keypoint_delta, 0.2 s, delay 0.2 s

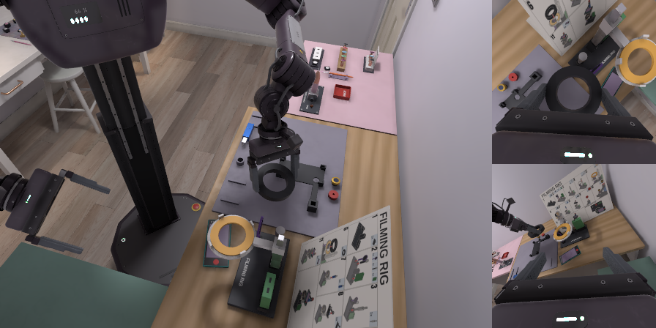R -289 542 324, 86 50 -7, -30 39 -87, 110. L 93 634 501, 12 94 -31, -91 -2 -42, 101. Base. Camera 833, 2 75 66, 100 -3 0

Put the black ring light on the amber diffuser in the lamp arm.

R500500500 L442490421465490525464487412 B500500500
